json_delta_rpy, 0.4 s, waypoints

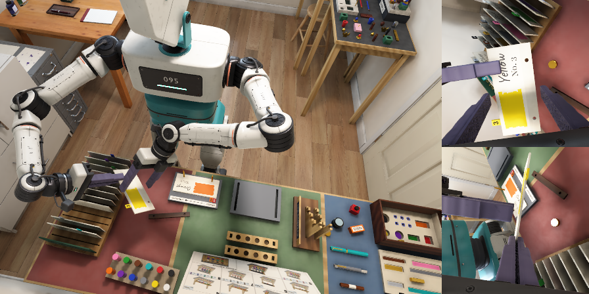R 416 -136 192, -52 57 -64, 43 -47 -77, 2. L 431 -69 190, 44 -47 -77, -52 57 -64, 93. Base. Camera 743 226 1032, -53 -4 -85, -16 99 5

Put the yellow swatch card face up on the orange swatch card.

{"right": {"position": {"x": 0.2, "y": -0.2, "z": -0.1}, "grip": 0.00}, "left": {"position": {"x": 5.7, "y": -6.9, "z": -11.1}, "rotation": {"roll": -0.3, "pitch": 0.4, "yaw": 0.4}, "grip": 0.41}}
